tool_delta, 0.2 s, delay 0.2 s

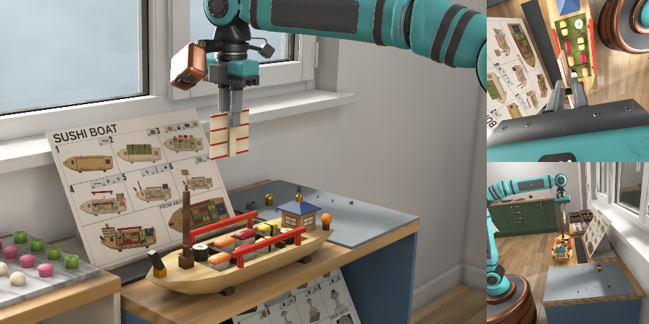R -20 288 1425, 0 100 0, 72 0 -69, 17. Camera 596, 1 25 97, 100 -2 0

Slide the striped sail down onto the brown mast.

R386528486500499500495
